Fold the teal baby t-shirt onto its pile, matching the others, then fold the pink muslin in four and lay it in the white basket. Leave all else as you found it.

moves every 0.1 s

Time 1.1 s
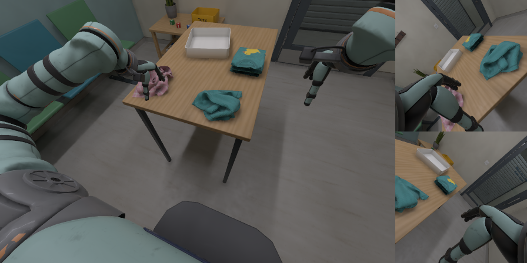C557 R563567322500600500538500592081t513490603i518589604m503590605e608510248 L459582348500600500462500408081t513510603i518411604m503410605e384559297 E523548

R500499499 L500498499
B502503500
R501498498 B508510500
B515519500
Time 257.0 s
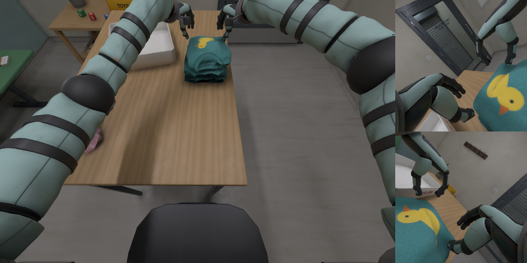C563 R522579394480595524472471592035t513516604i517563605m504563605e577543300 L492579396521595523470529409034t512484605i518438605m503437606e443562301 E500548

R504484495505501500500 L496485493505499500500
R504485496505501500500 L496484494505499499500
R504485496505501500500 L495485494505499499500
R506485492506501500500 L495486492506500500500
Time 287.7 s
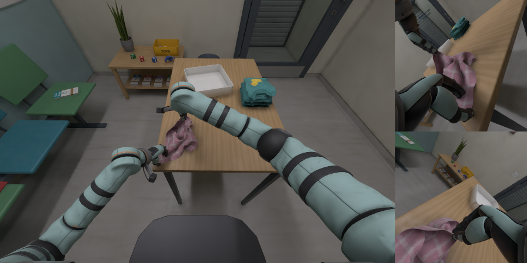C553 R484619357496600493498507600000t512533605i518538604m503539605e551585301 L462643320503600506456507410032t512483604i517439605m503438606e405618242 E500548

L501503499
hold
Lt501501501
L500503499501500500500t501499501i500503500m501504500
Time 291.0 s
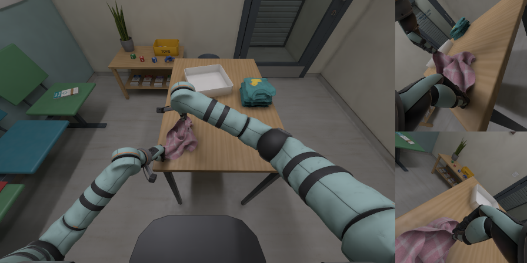C553 R484619358496600493498507600000t512533605i518538604m503539605e551585301 L462643320503600507456507410000t511461604i518463604m503463605e405618242 E500548

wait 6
L500497500
L500493500
L500489500
L500487499
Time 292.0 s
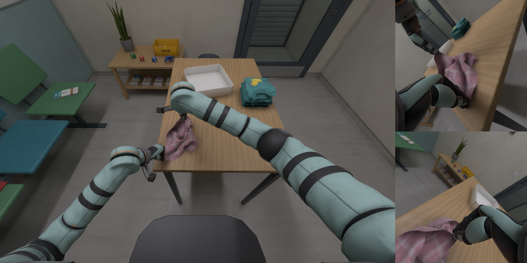C553 R484619357496600493498507600000t512533605i518538604m503539605e551585301 L462641320503600506456507410000t511460604i518463604m503463605e405618242 E500548

L500487500
L500488500
L501488500
L501489500t502503500i500496501m500496500
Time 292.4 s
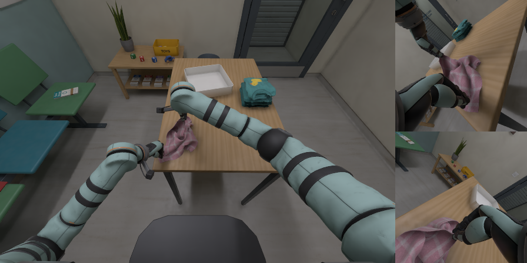C553 R484619357496600493498507600000t512533605i518538604m503539605e551585301 L462636321503600507456507410000t511460604i518463604m503463605e404617245 E500548

L501493500m500495500
L501496499
Lt502488495i499508497m500502499
Lt502483492i499512495m500504498
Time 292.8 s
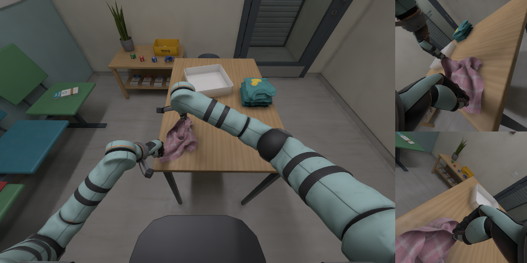C553 R484619357496600493498507600000t512533605i518538604m503539605e551585301 L462634321503600506456507410000t512463604i518458605m503459604e404617245 E500548

Lt501490495i499507497m500502499
Lt500504501i498497501m500498501
Lt499506502i498495502
Lt500502501i499499501m500500501
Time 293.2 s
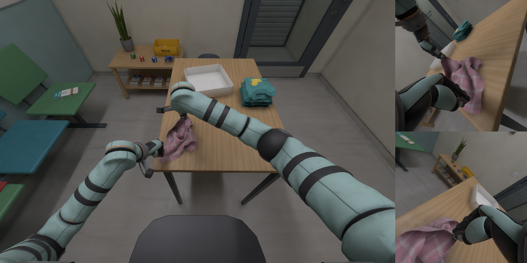C553 R484619357496600493498507600000t512533605i518538604m503539605e551585301 L462634321503600506456507410000t511458602i519459605m503459605e404617245 E500548

R504496499501499500500 Lt500505501i501498501m500497501
R508492499501498501500 Lt499517503i501487503m499487502
R511490499502498501500 L502498500499500501500t499529501i503476502m499476501
R512489500502498501500 Li501476501m500476500
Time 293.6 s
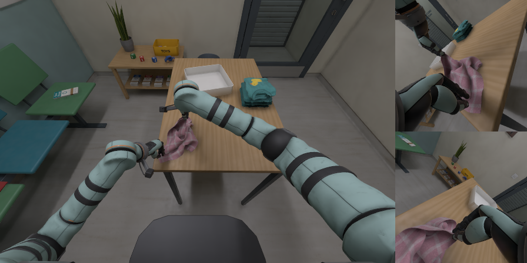C553 R486617357496600495496505600000t512533605i518538604m503539605e555585301 L462634321503600506456506410010t511471604i520448608m502448607e405617246 E500548

R512489500502497501500e514496502 L502498499t500520499i500483499
R511490500502497501500 L502498499499500500500t501510500i498491498m501493499
R511490500502498501500 Lm501497500
R511490499502498501500 L501498499499500501500m501499500
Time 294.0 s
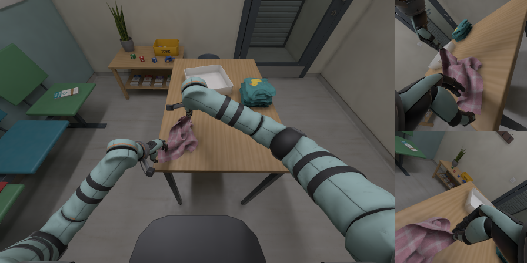C553 R490613358494600498492502600000t512533605i518538604m503539606e561584302 L463634321503600505456505410044t511489604i520432606m502433605e405617247 E500548

R511489499502497501500 L501497499t501500500i499500500
R511489500501497501500 L502497499499500500500i499500500
R508492500501498501500 Lt501499501i499501500
R504496499
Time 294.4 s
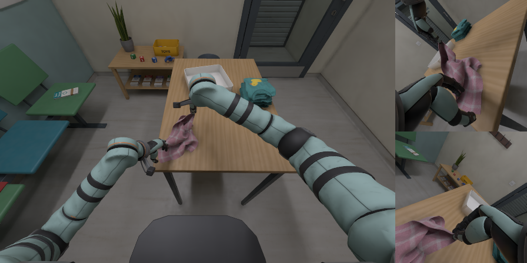C553 R495609358493600500488499599000t512533605i518538604m503539606e566584301 L463634321502600503456504410045t512490604i518432606m503432606e405617248 E500548

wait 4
R501498499
hold
hold
hold
L500502497499499501500
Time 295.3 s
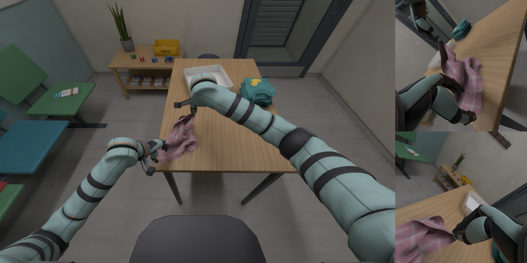C553 R495609358493600500488499599000t512533605i518538604m503539606e566584301 L463634321502600503456504410044t512489605i518432606m503432606e405617248 E500548

L499506495498498502500
L499508494497498501500e505504495
L499508494497498501500
L499507493497498502500
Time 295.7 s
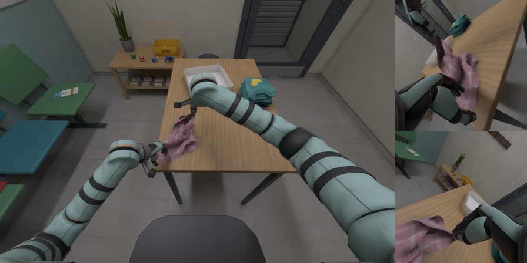C553 R495609358493600500488499599000t512533605i518538604m503539606e566584301 L462637319500600499459499409044t512489605i518432606m503432606e407618246 E500548

L499507494498498501500
L500506496
L500504498
L500504499
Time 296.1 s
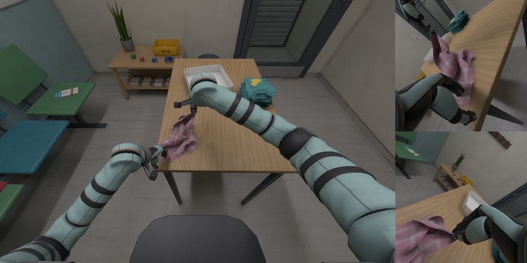C553 R495609358493600500488499599000t512533605i518538604m503539606e566584301 L462640317499600497461497408044t512489605i518432606m503432606e407619244 E500548

L500504499
L501504499
L501504499
L500502497501500500500
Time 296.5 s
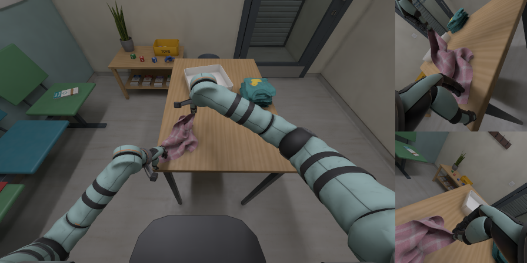C553 R495609358493600500488499599000t512533605i518538604m503539606e566584301 L462643317499600497461497408044t512489605i518433606m503433605e407619243 E500548

L499501494502500500500
L498501493503500499500
L498502493503500499500
L498501493503500499500i500501499
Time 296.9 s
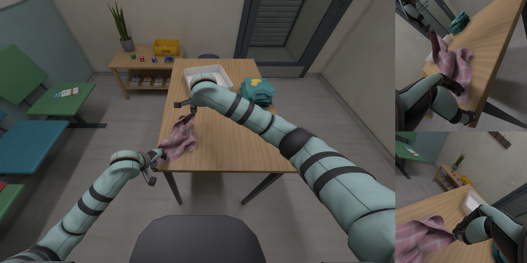C553 R495609358493600500488499599000t512533605i518538604m503539606e566584301 L461643316501600502461502408045t512489605i518431606m503432605e405619239 E500548

L498501493502500499500
L498501493502500499500i499501499
L498501493503500499500
L498502493505500498500m500502500
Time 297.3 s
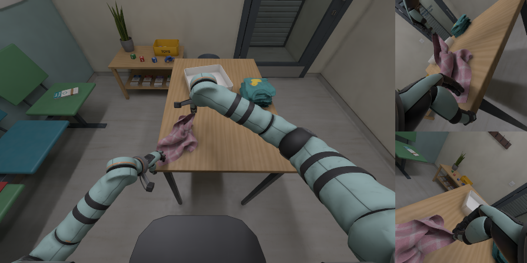C553 R495609358493600500488499599000t512533605i518538604m503539606e566584301 L460643313502600507461507408045t512489605i517433605m503431605e404618234 E500548

L498503493507500497500i500500501
L497503493508500496500m500503500
L497503493508500496500
L498503493508500496500
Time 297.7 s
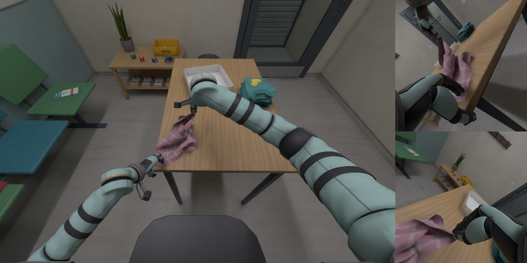C553 R495609358493600500488499599000t512533605i518538604m503539606e566584302 L459644311507598517462518410045t512489605i517432606m503431605e401617225 E500548

L498503493508500497500m501503500
L498503494508500497500i501501500m501504500
L498503494508500497500
L498503493508500496500
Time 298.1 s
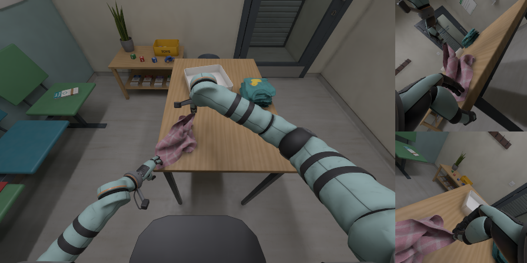C553 R495609358493600500488499599000t512533605i518538604m503539606e566584302 L458645309513594531463533413045t512489605i518432606m504432605e401615216 E500548

L498503493508500496500
L498503493508500497500i500501499m499504499
L498503494508500497500
L499502496
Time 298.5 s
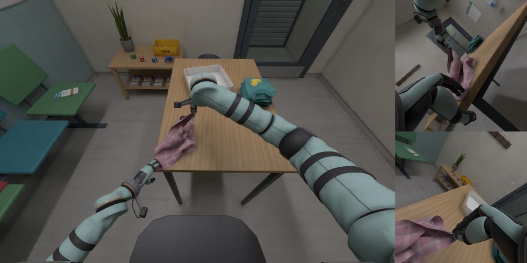C553 R495609358493600500488499599000t512533605i518538604m503539606e566584302 L457646307518589542465546418044t512489605i518433605m503432605e402613208 E500548

hold
L500500499500500500500m500503500
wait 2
L500500499500500500500t500498499i500503500m500504500
L501499499501500500500t500496499i500505500m500505500
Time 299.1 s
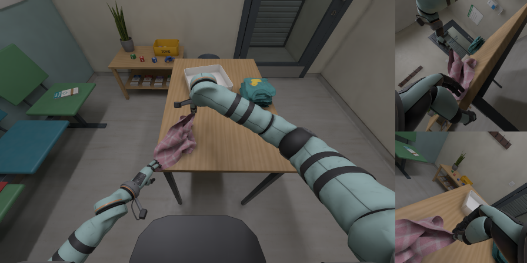C553 R495609359493600500488499599000t512533605i518538604m503539606e566584302 L457646307519588544465548419044t512489605i518433605m503432605e402613207 E500548

Lt500495500i500504501
L501498499501500499500t500496500i500504500m500505500
L501498499501500499500t500496500i500504500m500505500
L501498500501500499500t500496500i500505500m500505500
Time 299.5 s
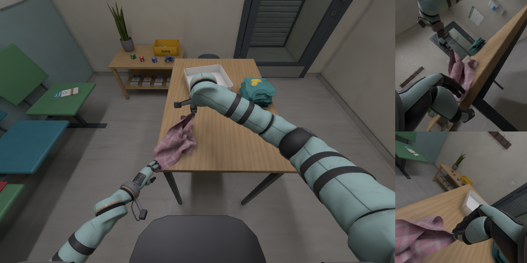C553 R495609358493600500488499599000t512533605i518538604m503539606e566584302 L457646307520587545466549420035t513484604i518437605m503436605e403613206 E500548

L501497501502500499500t500496500i500504500m500505500
L501496501t500496500i500504500m500505500
L502496501501500500500t500496500i500505500m500505500
L502495502501500500500t500496500m500505500
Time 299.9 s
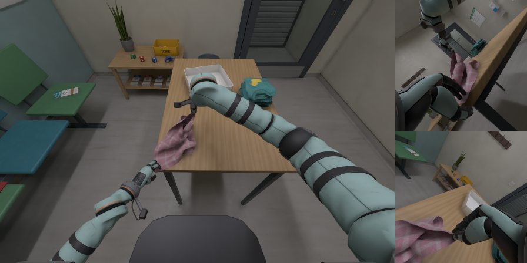C553 R495609358493600500488499599000t512533605i518538604m503539606e566584302 L458645308520586547466551421025t513479604i518442605m503442605e403614206 E500548

L502495502502500500500t500496500i500505500m500505500
L501495501502500499500t500496500i500505500m500505500
L501496501t500496500i500505500m500505500
L502495501501500499500t500496500i500505500m500506500
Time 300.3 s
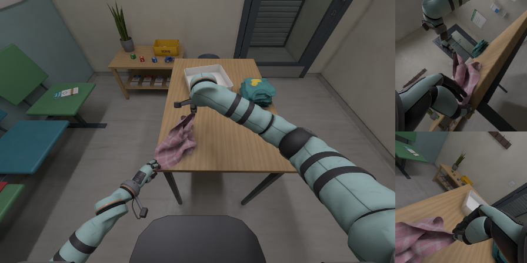C553 R495609358493600500488499599000t512533605i518538604m503539606e566584302 L458644309521585549467553422016t513476604i518447605m503447605e403614207 E500548

L502496502502500500500t500496500i500505500m500506500
L502497502502500500500t500496500i500505500m500506500
L501498500502500499500t500495500i500505500m500506500
Lt500495500i500506500m500506500
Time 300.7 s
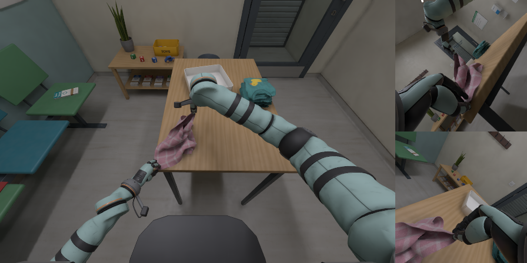C553 R495609358493600500488499599000t512533605i518538604m503539606e566584302 L459643310522583551467555424004t513470605i518454606m503455606e404614207 E500548

Lt500495500i500506500m500506500
Lt500495500i500506499m500505500
Lt500494500i500505498m500504499
Lt500493500
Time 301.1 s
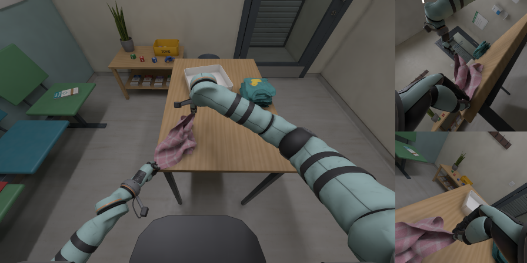C553 R495609359493600500488499599000t512533605i518538604m503539606e566584302 L459643310522583551467556424000t513468606i518459605m503460606e404614207 E500548

Lt500489497i499506498m501505498
L501499500t501488496
Lt501487496i499505498
L501496501
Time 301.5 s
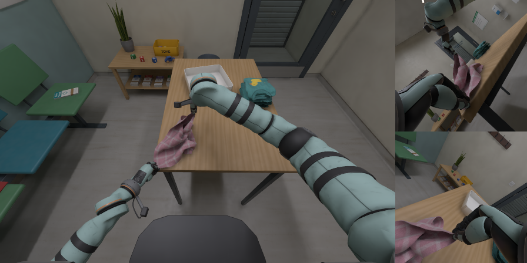C553 R495609359493600500488499599000t512533605i518538604m503539606e566584302 L459643310522583551467556424000t512467606i518461605m504463606e404614207 E500548

L501492503499500501500
L501488505497500502500
L501488504497500501500t501487496i498506497m500502498
L501487503497500501500t501486496i498507497
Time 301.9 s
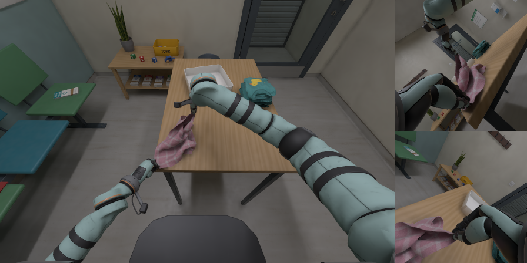C553 R495609358493600500488499599000t512533605i518538604m503539606e566584301 L459639311521585548467553422000t512465606i518460605m504463605e402614210 E500548

L501487502497500502500t501485495i498508496m500503498
L502487502497500502500t502485495i499510496
L502488503497500501500t502484494i499511495m500504498
L501491503498500501500t502483494
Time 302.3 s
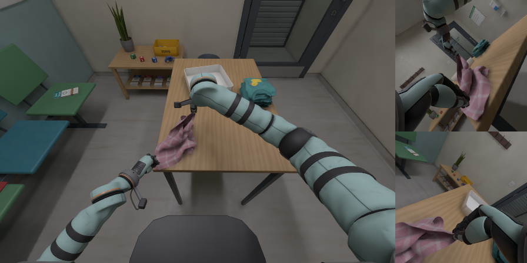C553 R495609358493600500488499599000t512533605i518538604m503539606e566584302 L459634313519588544465548419000t512463605i520460605m504462605e401615215 E500548

L501494501t502483493i497511495m500505497
L501497499t500500499i498498501m500496500
hold
hold
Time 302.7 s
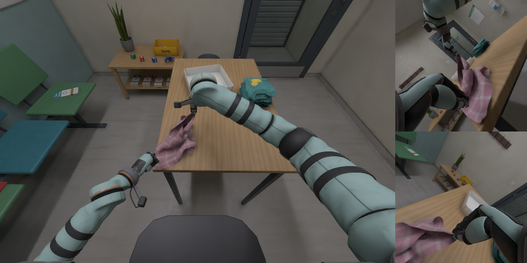C553 R495609358493600500488499599000t512533605i518538604m503539606e566584302 L459633313519588544465547419000t511464605i518458605m503460605e401615216 E500548

Lt501499499
Lt501498499
Lt501497499
Lt501496499i500501500m500501500
hold
hold
Lt501497499
hold
hold
hold
hold
hold
hold
hold
hold
Lt500497499
hold
hold
hold
hold
hold
hold
hold
hold
hold
hold
hold
hold
Li500501500
hold
Lt500498499
Lm500500499
hold
hold
Lt501496499
hold
hold
Lt500497499
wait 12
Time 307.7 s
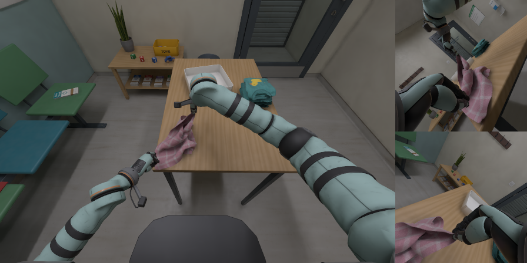C553 R495609358493600500488499599000t512533605i518538604m503539606e566584302 L459633313519588544465547419000t511464604i519458605m503459605e401615216 E500548

L500500499499500500500t500498499
L500501498t500503500i501495501m500496501
L500501498499500501500t500515500i502484502m500487501
L500502498t500524500i500475501m499478501
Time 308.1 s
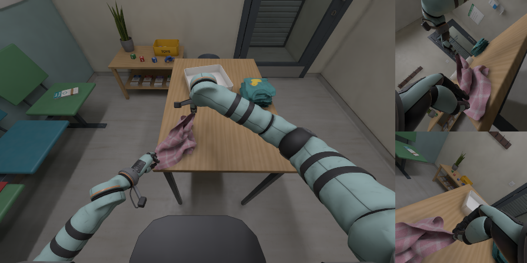C553 R495609358493600500488499599000t512533605i518538604m503539606e566584302 L459634313518589542465546418007t511471604i519452607m503451605e400615216 E500548

L500502498499500500500t500523500i501476500m500478500
L500502498499500500500i499488498
L500501498499500501500t501506500i499493498
L501501498499500501500
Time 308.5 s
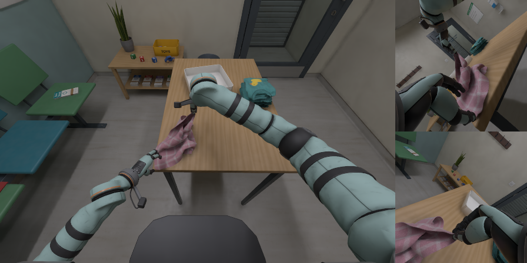C553 R495609358493600500488499599000t512533605i518538604m503539606e566584302 L459636312517590541465544418044t512490604i519433606m503433605e400615216 E500548

L501501498
L500502498499500500500
L500502497t501499500i499501500
L500502498499500501500
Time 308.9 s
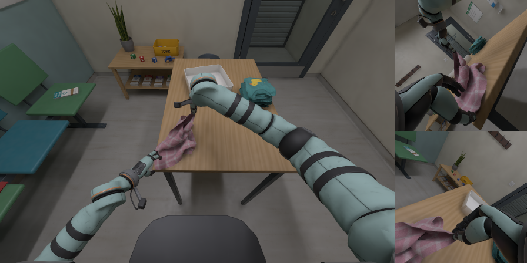C553 R495609358493600500488499599000t512533605i518538604m503539606e566584302 L458637311517590540464543417045t513490605i518432606m503433605e400614215 E500548

L500502498499500501500
L500501498499500500500
L500501498499500500500
L501502498499500501500
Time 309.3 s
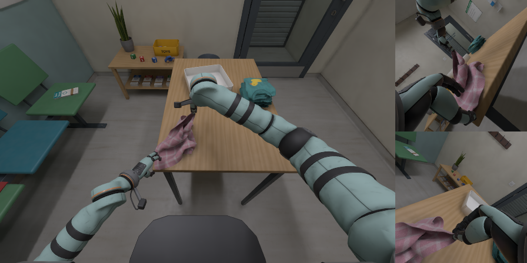C553 R495609358493600500488499599000t512533605i518538604m503539606e566584302 L458638311517591538464542416044t513489604i517433606m503433605e400614215 E500548

L501501498
hold
hold
L501502500499500500500
L501505500498500501500
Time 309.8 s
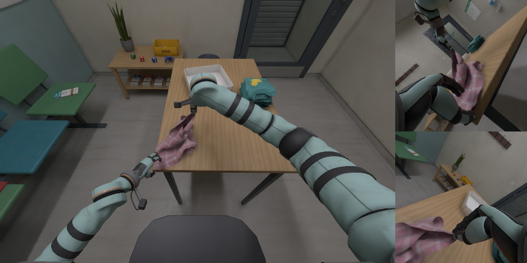C553 R495609358493600500488499599000t512533605i518538604m503539606e566584302 L458639311516591538464541416044t513489604i517433606m503433605e400615215 E500548

L501506500498500501500
L501506501498500501500
L501506501498500501500
L501506501498500501500
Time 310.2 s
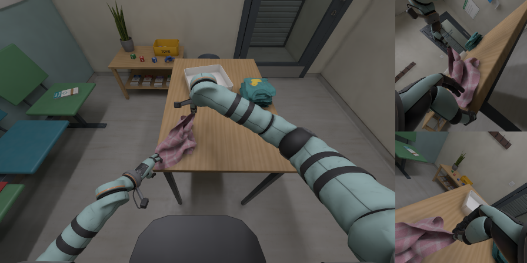C553 R495609358493600500488499599000t512533605i518538604m503539606e566584302 L458643311515593534463537415044t513489604i517433606m503433605e401615217 E500548

L501507501498500501500
L501506500
L500503498501500500500
L499502495503500499500
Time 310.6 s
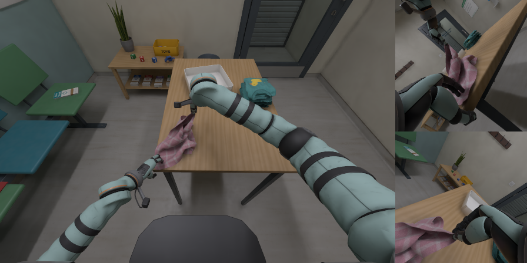C553 R495609358493600500488499599000t512533605i518538604m503539606e566584302 L458646312514593533463536414044t513489604i517433606m503432605e401615217 E500548

L499502493504500498500
L499501493505500498500
L499501494505500498500
L499501494505500498500
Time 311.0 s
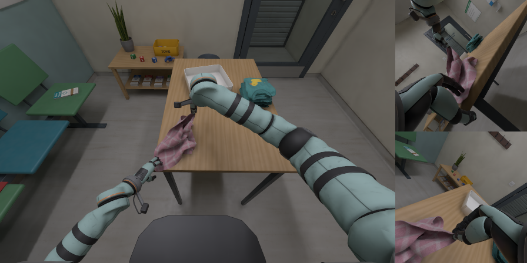C553 R495609358493600500488499599000t512533605i518538604m503539606e566584302 L458646310517590540464543417045t513489604i517432606m503431605e402614212 E500548

L499501494505500498500i501501499m500502500
L499501494504500498500
L499501494504500498500m501503500
L498501494505500498500
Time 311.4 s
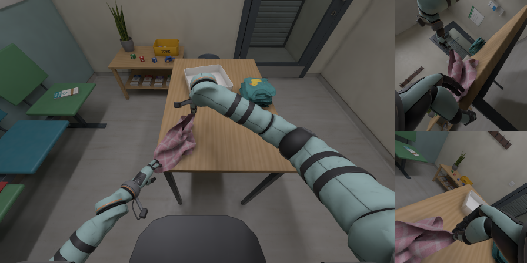C553 R495609358493600500488499599000t512533605i518538604m503539606e566584302 L457647308520587545466549420045t513489604i518432605m503431605e403613207 E500548

L498501494505500498500
L499501494505500498500i499500500
L500499496509500496500m500503499
L501496498513500494500m500503499
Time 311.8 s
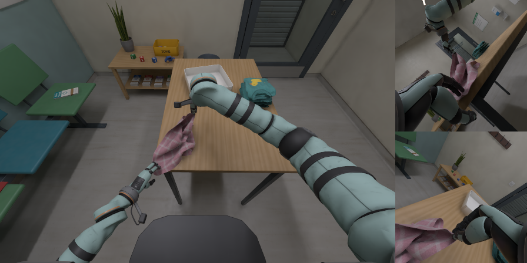C553 R495609359493600500488499599000t512533605i518538604m503539606e566584302 L457647306523582553467557425044t513489604i518432605m504432606e405613201 E500548

L501494499515500494500i500500501m499501500
L501494498514499494500m499499500
L501496499509499497500
L500498499503500499500
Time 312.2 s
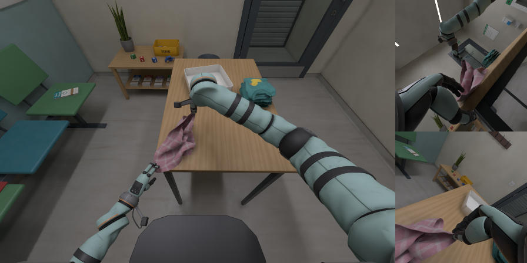C553 R495609359493600500488499599000t512533605i518538604m503539606e566584302 L457645306529567568474574438044t513489604i518432606m503433605e411614197 E500548

Lm500499500
hold
hold
L501499499
L501499500t500497500i500503500m500502501
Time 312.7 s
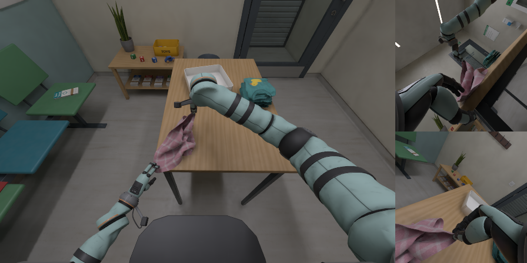C553 R495609359493600500488499599000t512533605i518538604m503539606e566584302 L457645306529567568474574439044t513489604i518432606m503433605e411614197 E500548

L501498501502500500500t500495500i500505500m500505501
L502497503504500499500i500505500m500505500
L502497504504500498500t500495500i500506500m500506500
L502497504504500498500t500496500i500506500m500506500
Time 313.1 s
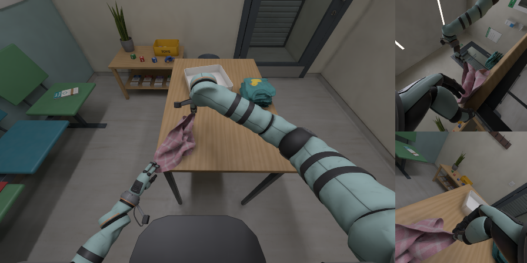C553 R495609359493600500488499599000t512533605i518538604m503539606e566584302 L457644308530563571475577442034t513484605i518438606m503438605e412615198 E500548

L502497504504500498500t500496500i500507500m500505500
L502498504504500499500t500496500i500507500m500506500
L501498502503500499500t500496500i500507500m500506500
Lt499496500i500507500m500506500
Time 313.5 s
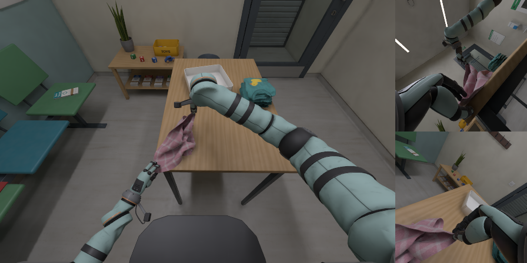C553 R495609359493600500488499599000t512533605i518538604m503539606e566584302 L458644310532559574477581446022t513480605i518446606m503445606e414616200 E500548

Lt499495500i500507500m500506500
Lt500495500i500507500m500506500
Lt500495500i500507500m500506500
Lt500500499i500508499m500506500
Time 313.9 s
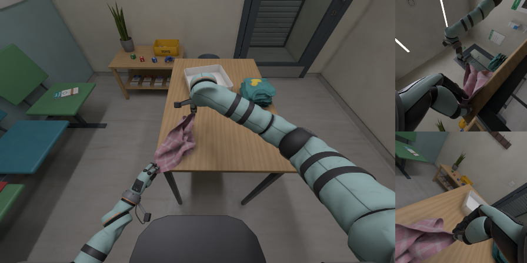C553 R495609359493600500488499599000t512533605i518538604m503539606e566584302 L458644310532559574477581446009t513476605i518455606m503453606e414616200 E500548

Li500508498m500506499
Lm500506499
Lt500501500m500506499
Lm500505500
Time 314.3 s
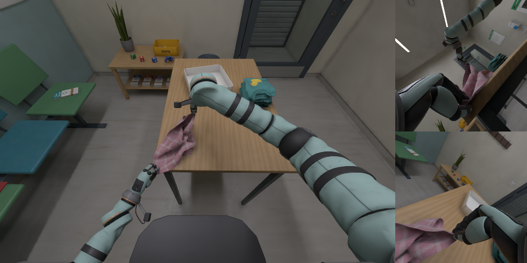C553 R495609359493600500488499599000t512533605i518538604m503539606e566584302 L458644310532558575477581446004t513477604i518460605m503459605e414616200 E500548

L501499499t501487497i499509496m501503498
Lt503473490i497517491m501507495
Lt504468486i496520488m501510493
Lt503475490i496516491m501508496
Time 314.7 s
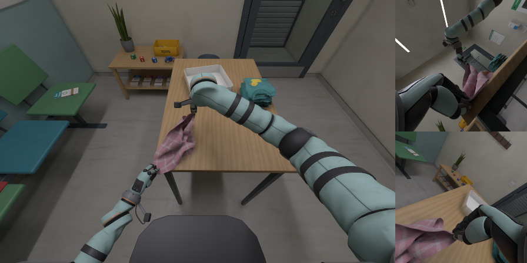C553 R495609359493600500488499599000t512533605i518538604m503539606e566584302 L458644310532558575477581446000t513472604i518462604m504461604e414616200 E500548

Lt502480493i497513493m501506497
Lt501485495i498511495m501505498
Lt501489497i499508496m501503499
Lt500494499i499505498m499502500
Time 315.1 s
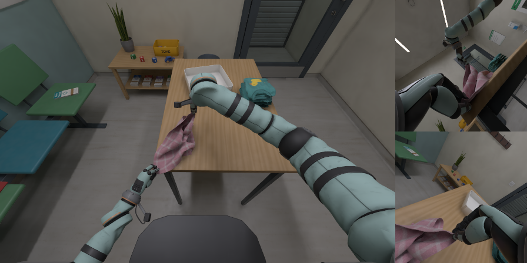C553 R495609359493600500488499599000t512533605i518538604m503539606e566584302 L458643310532558575477581446000t513473604i517462604m504461605e414616200 E500548

Lm499502499
L501497501499500501500
L501493503497500502500
L502490504496500502500
